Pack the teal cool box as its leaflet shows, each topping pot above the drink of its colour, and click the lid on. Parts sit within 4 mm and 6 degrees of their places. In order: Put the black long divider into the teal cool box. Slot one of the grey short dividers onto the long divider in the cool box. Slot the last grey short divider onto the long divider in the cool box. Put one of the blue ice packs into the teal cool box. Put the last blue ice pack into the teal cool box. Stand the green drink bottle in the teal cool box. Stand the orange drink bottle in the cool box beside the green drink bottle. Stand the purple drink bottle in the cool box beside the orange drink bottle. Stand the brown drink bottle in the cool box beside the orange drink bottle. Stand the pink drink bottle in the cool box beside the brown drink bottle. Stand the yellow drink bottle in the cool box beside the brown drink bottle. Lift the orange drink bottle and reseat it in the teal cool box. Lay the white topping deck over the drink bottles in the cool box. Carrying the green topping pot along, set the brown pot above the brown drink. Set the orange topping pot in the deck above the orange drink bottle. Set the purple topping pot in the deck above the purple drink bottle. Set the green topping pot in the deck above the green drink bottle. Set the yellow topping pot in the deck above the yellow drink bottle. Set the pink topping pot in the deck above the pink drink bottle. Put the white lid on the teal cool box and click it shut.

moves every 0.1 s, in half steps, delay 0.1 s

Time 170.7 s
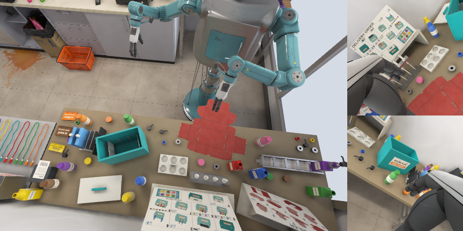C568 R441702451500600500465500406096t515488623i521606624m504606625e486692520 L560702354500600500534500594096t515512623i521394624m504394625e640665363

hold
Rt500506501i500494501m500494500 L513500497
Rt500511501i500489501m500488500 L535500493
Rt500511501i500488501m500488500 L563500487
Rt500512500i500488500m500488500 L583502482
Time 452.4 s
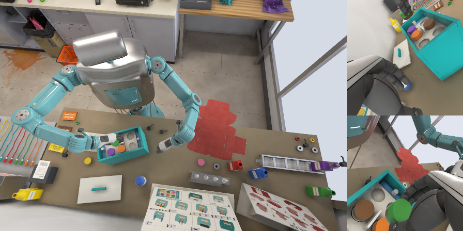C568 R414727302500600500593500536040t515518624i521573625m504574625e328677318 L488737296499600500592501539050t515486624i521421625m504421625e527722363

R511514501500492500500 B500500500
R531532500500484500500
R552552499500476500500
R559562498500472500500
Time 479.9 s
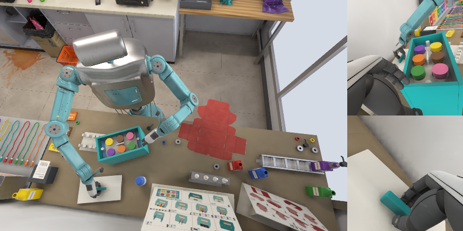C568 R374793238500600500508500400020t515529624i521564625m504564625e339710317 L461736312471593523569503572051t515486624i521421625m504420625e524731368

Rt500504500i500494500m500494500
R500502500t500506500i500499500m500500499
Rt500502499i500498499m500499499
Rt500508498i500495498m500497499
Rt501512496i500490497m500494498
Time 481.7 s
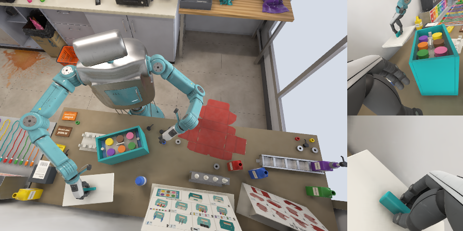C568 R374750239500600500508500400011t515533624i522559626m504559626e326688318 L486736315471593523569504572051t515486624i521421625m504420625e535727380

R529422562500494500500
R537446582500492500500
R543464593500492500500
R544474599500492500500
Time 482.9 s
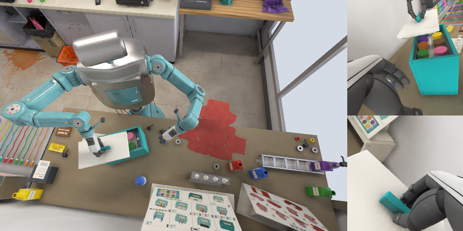C568 R398727292501600497523497403011t515533624i522559626m504559626e319672323 L486736316471593523569503572051t515486624i521421625m504420625e535727380

R539516587502492501500
R529536566
R516544535e529518483
R505534512501498498500e514514494
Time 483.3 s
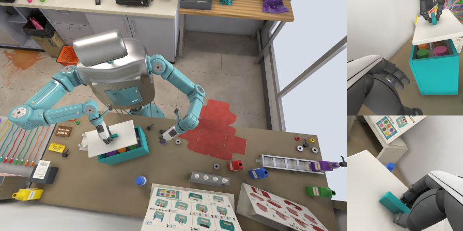C568 R406731311500600497528497404011t515533624i522559626m504559626e328672318 L486737316471593523569503572051t515486624i521421625m504420625e535727380

R501516503
R500504500500500500500
hold
hold
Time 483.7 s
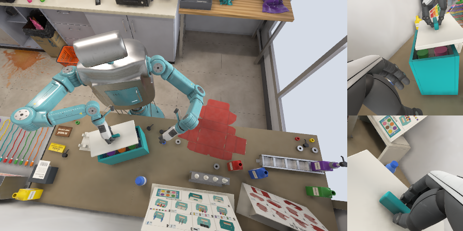C568 R407734311501600497528497404011t515533624i522559626m504559626e329674317 L486736315471593523569503572051t515486624i521421625m504420625e535727380

R515504488
R529510474
R535514471499500502500
R529516474
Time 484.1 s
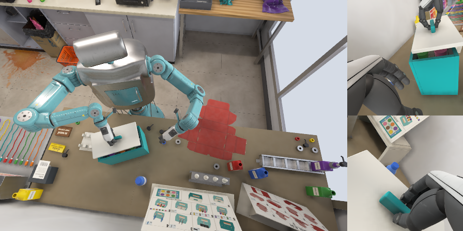C568 R411736308500600497528497404011t515533624i522559626m504559626e332675316 L486737315471593523569503572051t515486624i521421625m504420625e535727380

R517516484
R505516494500500500500
R500516500t502515495i499489496m501494497
R499514502
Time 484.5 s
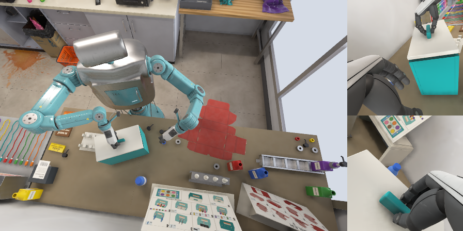C568 R414739305500600497528497404011t515533624i522559626m504559626e336677314 L486736315471593523569503572051t515486624i521421625m504420625e535727380

hold
hold
L500500500
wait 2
R500508500t502521492i498485494m500492496
R500514500t503523491i498484493m500491496
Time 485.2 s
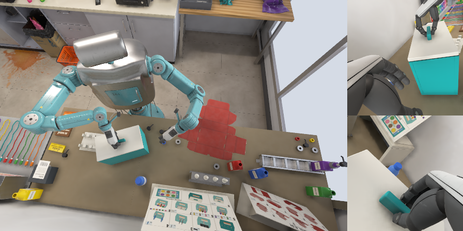C568 R414741305500600497528497404011t516533624i522559626m505559626e336678314 L486736316471593523569503572051t515486624i521421625m504420625e535727380

R498520499
R498526499
R496530498t502523491m500492496
R496536498e505514498
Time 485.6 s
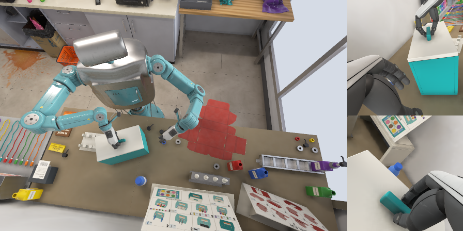C568 R414741305500600497528497404011t515533624i519558625m504559625e336679314 L486736316471593523569503572051t515486624i521421625m504420625e535727380

hold
hold
hold
hold
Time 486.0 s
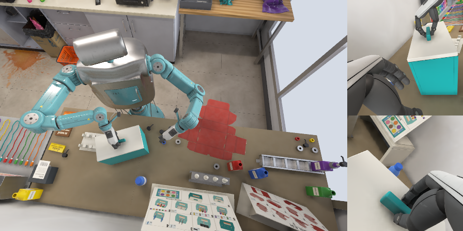C568 R414741305501600497528497404011t514533623i519558625m504559625e336678314 L486736316471593523569503572051t515486624i521421625m504420625e535727381

hold
R496524498
R496514500
R496502500
R496494500
R496492500
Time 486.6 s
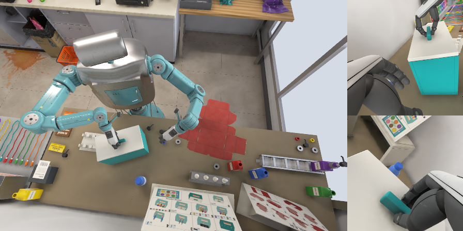C568 R414741305500600498528498404010t515533624i519558625m504559625e336678314 L486737316471593523569503572051t515486624i521421625m504420625e535727380

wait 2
R498494499t501512496i501492497m500496498
Rt500499500i500499500m500499500
Ri500501500m500501500
Rt500499500i499501500m500501500
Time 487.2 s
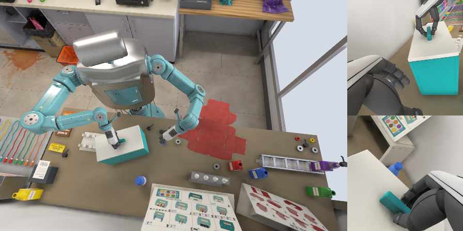C568 R414741305500600497528498404012t515532624i520559625m504560625e336678314 L486736316471593523569503572051t515486624i521421625m504420625e535727380

Rt500499500i499502500m500502500
Rt500498500i499502500m500503500
Rt500494500i500506500m500506500
Rt500495500i501506500
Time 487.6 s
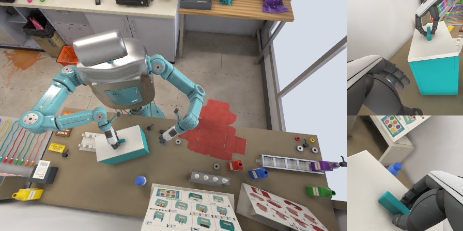C568 R414740305500600497528497404017t515530624i519562626m504562626e336678314 L486736316471593523569503572051t515486624i521421625m504420625e535727380

Rt500497500i502504500
hold
hold
hold
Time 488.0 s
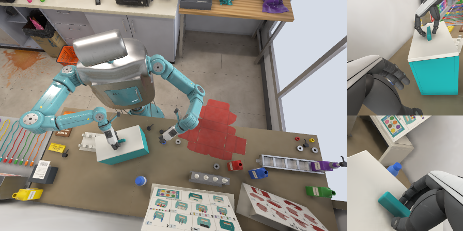C568 R414740305500600497528497404026t515526624i521567626m504567626e336678314 L486736316471593523569503572051t515486624i521421625m504420625e535727380

R500480500t500495501i500506500m500506500
R499456502t500490501i500511500m500511500
R494432508t500485500i500515500m500515500e490456511
R487420516502500501500i500512500m500512500e483446516 Le500500500
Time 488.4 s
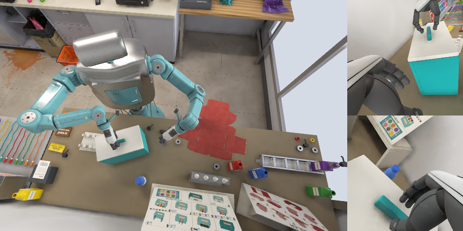C568 R414734305500600497528497404041t515519625i521575626m504575626e336676315 L486736316471593523569503572051t515486624i521421625m504420625e535727380

R478420531504500500500e476448521
R469430543t500497500
R471448539
R478466529502500501500t500499500
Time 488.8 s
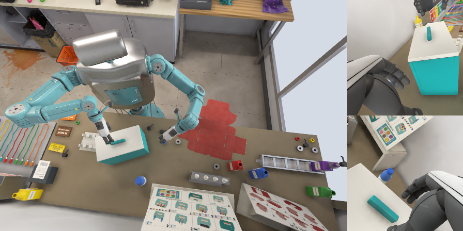C568 R409719312500600499528499404059t515510624i521584626m504584626e331665319 L486736316471593523569503572051t515486624i521421625m504420625e535727381

R490484515
R497494505502500501500
hold
R501500498
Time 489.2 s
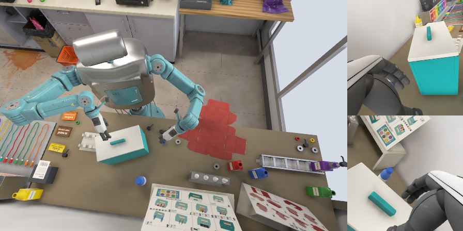C568 R407715315500600500528500404060t515509624i521584626m504584626e328663321 L486736316471593523569503572051t515486624i521421625m504420625e535727381

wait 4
R502500501
hold
hold
hold
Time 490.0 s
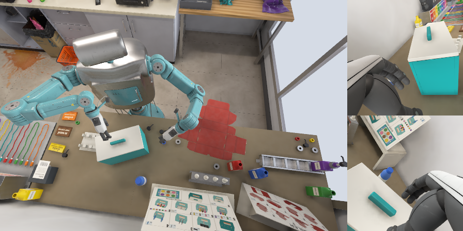C568 R407716315500600500528500404060t515509624i521584626m504584626e329662321 L486736316471593523569503572051t515486624i521421625m504420625e535727381

hold
hold
hold
hold
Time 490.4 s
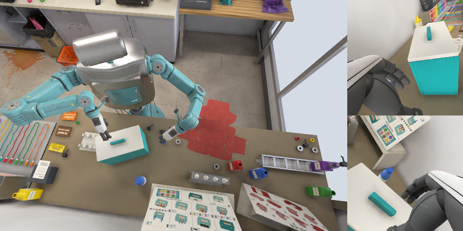C568 R407715315500600500528500404060t515509624i521584626m504584626e329662321 L486736316471593523569503572051t515486624i521421625m504420625e535727381

hold
hold
hold
hold
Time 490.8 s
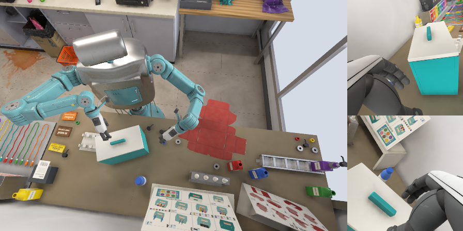C568 R407715315500600500528500404060t515509624i521584626m504584626e329662321 L486736316471593523569503572051t515486624i521421625m504420625e535727381

done
